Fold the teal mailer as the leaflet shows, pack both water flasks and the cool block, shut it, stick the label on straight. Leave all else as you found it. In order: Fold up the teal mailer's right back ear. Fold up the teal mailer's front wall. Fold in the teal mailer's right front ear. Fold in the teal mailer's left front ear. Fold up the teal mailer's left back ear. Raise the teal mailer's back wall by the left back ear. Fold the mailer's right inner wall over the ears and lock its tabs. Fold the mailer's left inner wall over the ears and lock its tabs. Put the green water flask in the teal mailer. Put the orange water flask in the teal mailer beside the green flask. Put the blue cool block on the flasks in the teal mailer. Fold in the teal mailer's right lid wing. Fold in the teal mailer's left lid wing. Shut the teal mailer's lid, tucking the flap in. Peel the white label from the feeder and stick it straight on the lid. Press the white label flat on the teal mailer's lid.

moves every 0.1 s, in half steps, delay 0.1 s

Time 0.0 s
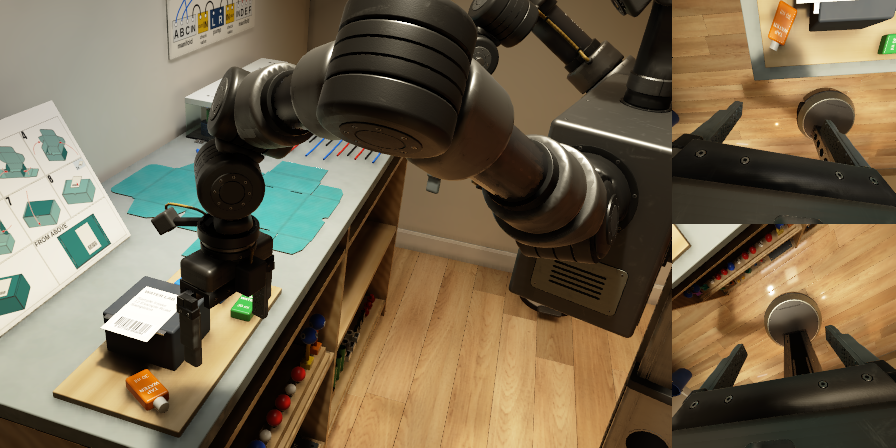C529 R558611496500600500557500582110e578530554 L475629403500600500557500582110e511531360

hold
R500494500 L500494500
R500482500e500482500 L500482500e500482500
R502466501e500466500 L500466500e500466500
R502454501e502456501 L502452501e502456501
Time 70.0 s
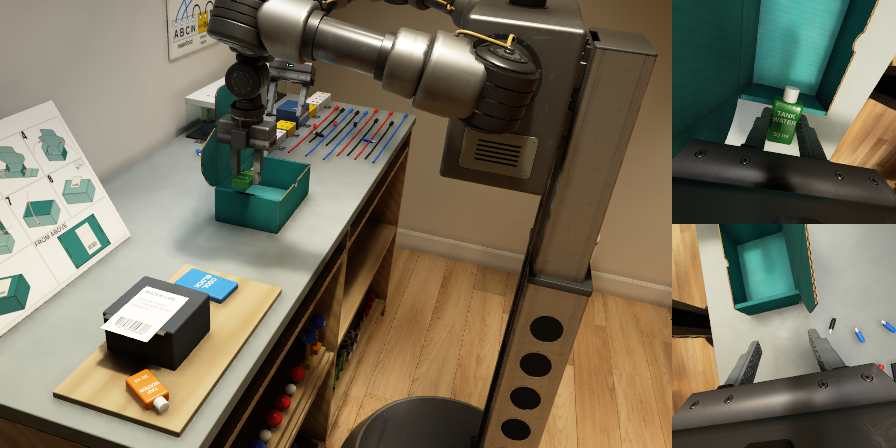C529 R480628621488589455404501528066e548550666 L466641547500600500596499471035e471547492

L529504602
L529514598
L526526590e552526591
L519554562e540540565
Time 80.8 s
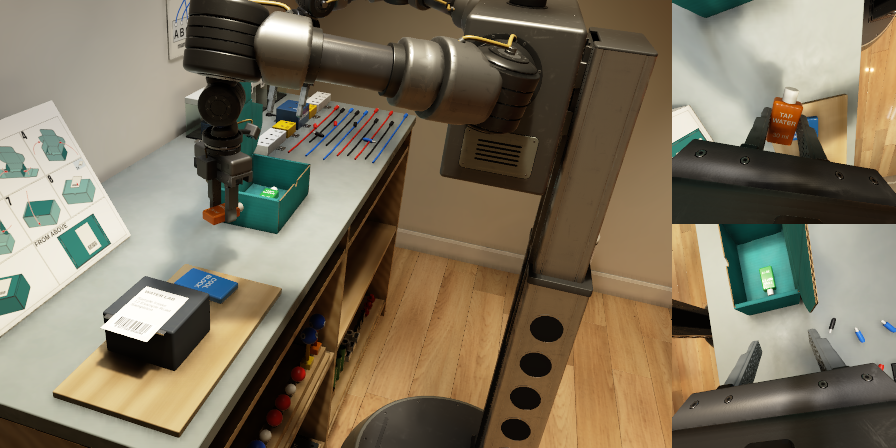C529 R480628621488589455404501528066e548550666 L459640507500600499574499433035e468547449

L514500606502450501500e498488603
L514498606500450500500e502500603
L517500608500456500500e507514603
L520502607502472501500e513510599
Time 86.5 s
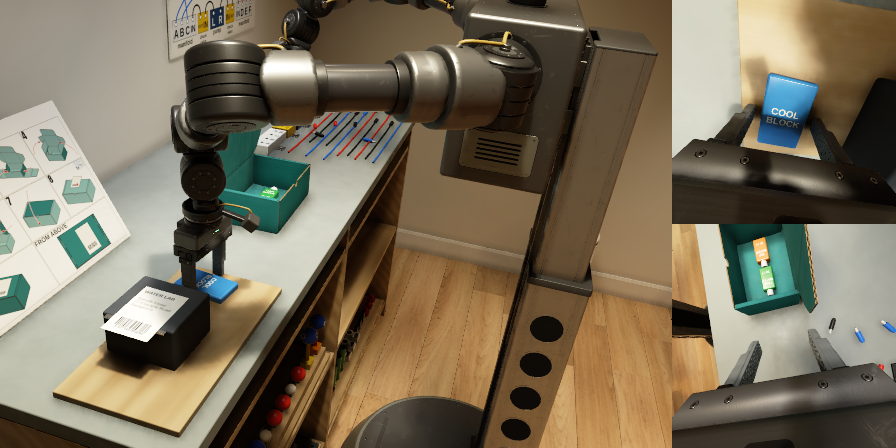C529 R480628621488589455404501528066e548549666 L454664481500600499459499409078e471559435

hold
L500500500500500500477
hold
hold
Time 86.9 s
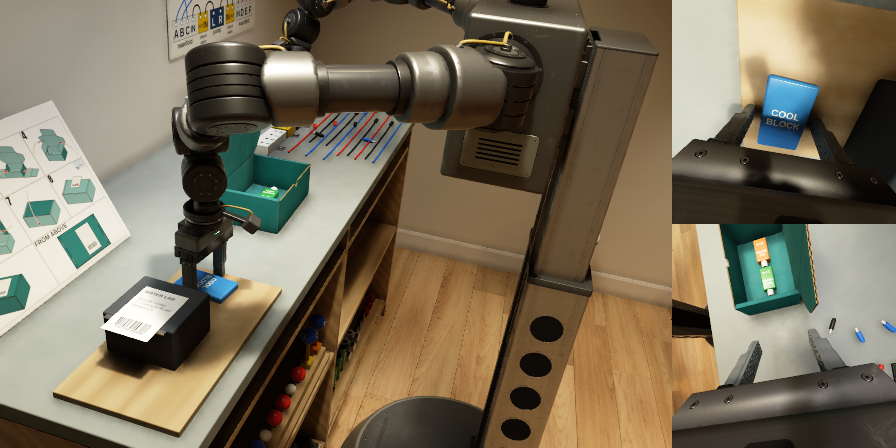C529 R480628621488589455404501528066e548549666 L454664481500600500459499409078e471559435

hold
hold
hold
L500496500
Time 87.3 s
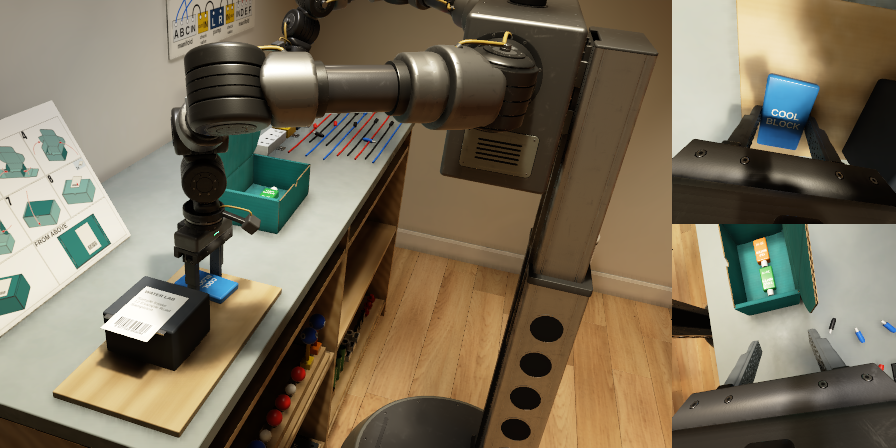C529 R480628621488589455404501528066e548549666 L454665481500600500459499409060e471559435

L500482500
L500464500
L500432500
L500412500
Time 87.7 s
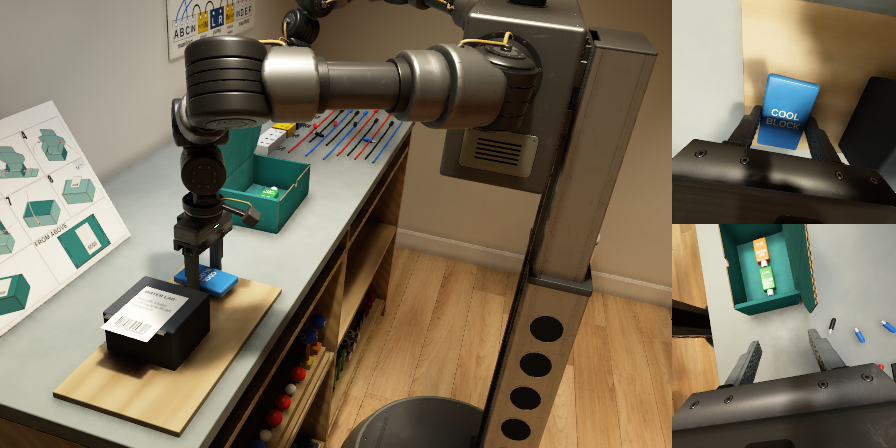C529 R480628621488589455404501528066e548549666 L454659481500600500459499409060e471557434

L502436501
L502476501
hold
hold
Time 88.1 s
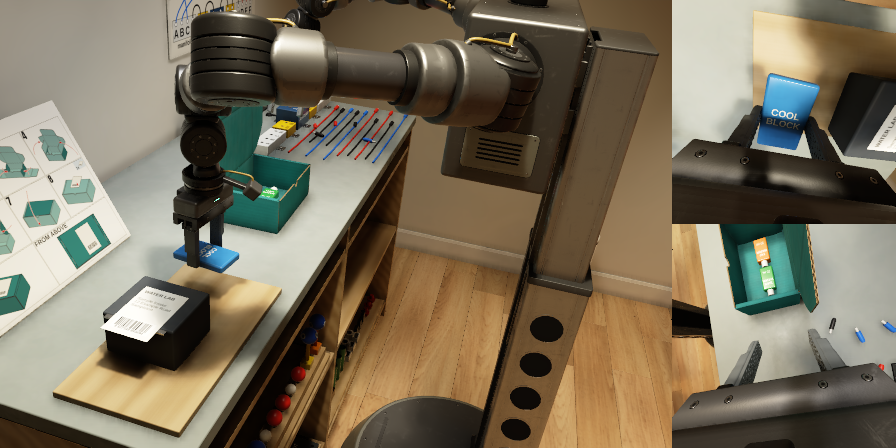C529 R480628621488589455404501528066e548549666 L454649481500600499459499409060e473550432

hold
hold
L509488528500480500500e493492523
L514478555500460500500e487486545
